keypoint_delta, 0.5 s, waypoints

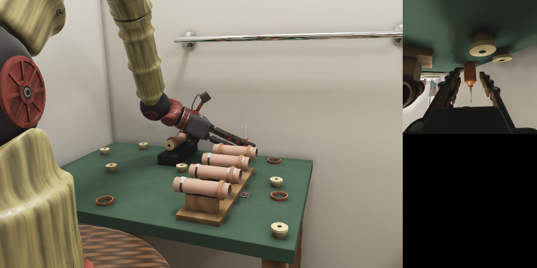R 113 292 957, 87 47 14, -16 0 99, 52. Camera 336, -1 26 97, 100 2 0

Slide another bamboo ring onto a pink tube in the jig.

R470451500486519486498519479
